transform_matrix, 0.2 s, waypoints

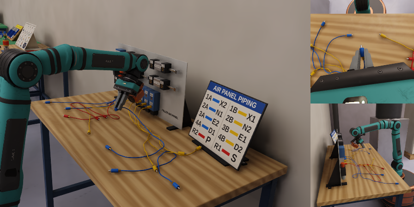R 563 218 142, -48 -27 -84, -49 87 0, 12. Base. Camera 193 -1059 617, 38 87 -32, 92 -38 5
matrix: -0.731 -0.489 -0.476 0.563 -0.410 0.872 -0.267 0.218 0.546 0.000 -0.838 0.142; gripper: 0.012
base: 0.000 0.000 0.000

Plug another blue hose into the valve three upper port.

matrix: -0.336 -0.916 -0.220 0.582 -0.767 0.402 -0.500 0.265 0.546 0.001 -0.838 0.152; gripper: 0.000
